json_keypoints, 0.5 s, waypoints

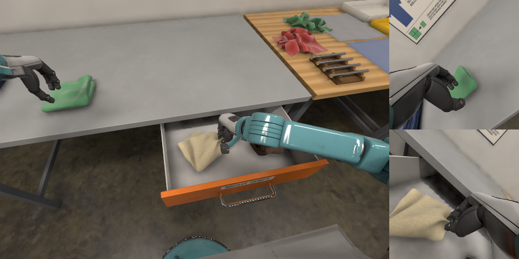R 475 -173 756, 5 7 -100, 100 7 5, 1, tips 16 32 125, 22 50 126, 5 47 125. L 618 306 923, 7 0 -100, -100 1 -7, 36, tips 15 -22 124, 21 -72 125, 4 -72 126. Base. Head -12 54. Camera 186 -15 1242, 57 -12 -81, -20 -98 0
{"right": {"points": [469.3, -181.1, 875.7, 464.4, -173.3, 755.6, 485.6, -171.9, 756.7], "thumb": [16.4, 32.2, 124.5], "index": [21.8, 49.7, 125.5], "middle": [5.1, 47.2, 124.6]}, "left": {"points": [609.4, 306.0, 1043.0, 589.9, 306.5, 921.3, 645.6, 306.1, 925.2], "thumb": [15.4, -21.6, 124.0], "index": [21.0, -72.4, 125.3], "middle": [4.1, -72.3, 125.6]}, "base": [0.0, 0.0, 0.000], "head": [-0.202, 0.950]}

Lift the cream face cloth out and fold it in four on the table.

{"right": {"points": [464.5, -113.6, 908.4, 460.5, -113.7, 788.1, 480.4, -111.7, 789.0], "thumb": [20.4, 73.9, 103.5], "index": [16.9, 21.5, 109.4], "middle": [4.9, 34.8, 117.2]}, "left": {"points": [609.5, 306.0, 1044.8, 589.8, 306.5, 923.2, 645.7, 306.1, 927.0], "thumb": [15.5, -21.3, 124.1], "index": [21.0, -72.6, 125.4], "middle": [4.1, -72.6, 124.8]}, "head": [-0.201, 0.949]}
